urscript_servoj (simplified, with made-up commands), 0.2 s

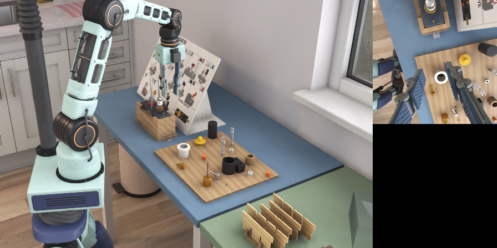R joints -34 17 16 96 -4 68 -65, 354 345 238, 0 1 -100, 90 43 1, 38. Torso joints 409. Base. Camera 188 -1323 1001, 12 87 -48, 99 -13 1
servoj([-0.5927, 0.2907, 0.2716, 1.6688, -0.0772, 1.1832, -1.1300])
rq_move(184)
set_torso([0.409])
set_base([0.000, 0.000, 0.0000])

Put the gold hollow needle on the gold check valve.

servoj([-0.5027, 0.2420, 0.2470, 1.7654, -0.0632, 1.1395, -1.2516])
